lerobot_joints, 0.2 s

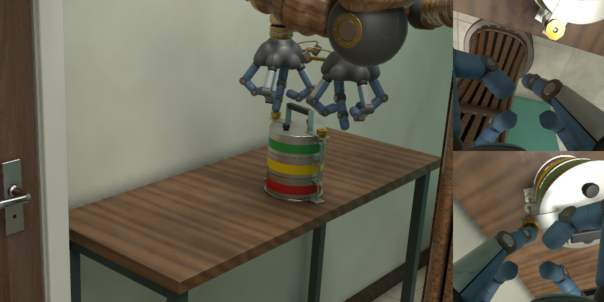R joints 56 81 -89 120 82 -96 -45, 585 -238 207, 1 0 -100, -32 95 0, 11, tips 0 4 176, 35 0 132, 0 34 132, -34 0 132. L joints -2 102 -100 123 95 -75 -88, 341 -174 227, 0 0 -100, 86 -51 0, 15, tips 0 0 179, 34 0 132, 0 -35 132, -34 0 132. Torso joints 409. Camera -506 1327 711, 59 -74 -32, -77 -63 4
{"right_j1.pos": 56.4, "right_j2.pos": 80.7, "right_j3.pos": -88.6, "right_j4.pos": 120.5, "right_j5.pos": 82.1, "right_j6.pos": -95.7, "right_j7.pos": -45.2, "right_grip.pos": 6, "right_thumb_x.pos": 0.0, "right_thumb_y.pos": 3.5, "right_thumb_z.pos": 176.2, "right_index_x.pos": 34.5, "right_index_y.pos": 0.3, "right_index_z.pos": 132.3, "right_middle_x.pos": -0.2, "right_middle_y.pos": 34.0, "right_middle_z.pos": 132.2, "right_ring_x.pos": -34.0, "right_ring_y.pos": 0.4, "right_ring_z.pos": 132.5, "left_j1.pos": -1.8, "left_j2.pos": 102.3, "left_j3.pos": -100.2, "left_j4.pos": 122.6, "left_j5.pos": 95.0, "left_j6.pos": -75.1, "left_j7.pos": -88.2, "left_grip.pos": 8, "left_thumb_x.pos": 0.0, "left_thumb_y.pos": 0.2, "left_thumb_z.pos": 178.5, "left_index_x.pos": 34.5, "left_index_y.pos": -0.1, "left_index_z.pos": 132.2, "left_middle_x.pos": 0.4, "left_middle_y.pos": -34.7, "left_middle_z.pos": 132.2, "left_ring_x.pos": -34.3, "left_ring_y.pos": 0.0, "left_ring_z.pos": 132.0, "t1.pos": 408.7}

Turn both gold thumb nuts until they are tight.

{"right_j1.pos": 56.3, "right_j2.pos": 79.0, "right_j3.pos": -88.6, "right_j4.pos": 120.3, "right_j5.pos": 81.0, "right_j6.pos": -97.1, "right_j7.pos": -22.3, "right_grip.pos": 13, "right_thumb_x.pos": 0.0, "right_thumb_y.pos": -10.5, "right_thumb_z.pos": 184.2, "right_index_x.pos": 34.7, "right_index_y.pos": 1.0, "right_index_z.pos": 132.3, "right_middle_x.pos": -0.7, "right_middle_y.pos": 34.7, "right_middle_z.pos": 132.7, "right_ring_x.pos": -34.2, "right_ring_y.pos": 0.5, "right_ring_z.pos": 132.4, "left_j1.pos": -1.8, "left_j2.pos": 102.3, "left_j3.pos": -100.1, "left_j4.pos": 122.5, "left_j5.pos": 95.1, "left_j6.pos": -75.1, "left_j7.pos": -88.3, "left_grip.pos": 8, "left_thumb_x.pos": 0.0, "left_thumb_y.pos": 0.7, "left_thumb_z.pos": 179.2, "left_index_x.pos": 34.7, "left_index_y.pos": 0.8, "left_index_z.pos": 132.0, "left_middle_x.pos": 0.3, "left_middle_y.pos": -35.1, "left_middle_z.pos": 132.9, "left_ring_x.pos": -34.5, "left_ring_y.pos": -0.4, "left_ring_z.pos": 131.7, "t1.pos": 408.3}
